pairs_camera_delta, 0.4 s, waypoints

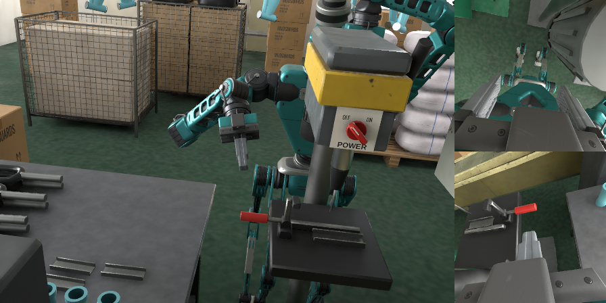R 38 29 960, 9 89 -45, -99 12 4, 0. L 352 -219 1108, -8 91 41, -99 -11 5, 94. Camera 525, 8 -91 -41

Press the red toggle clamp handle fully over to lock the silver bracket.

R: position x=+8 y=-1 z=-6 rotation rx=-0.1 ry=+0.0 rz=-0.1 grip=+1 | L: position x=+0 y=+0 z=+0
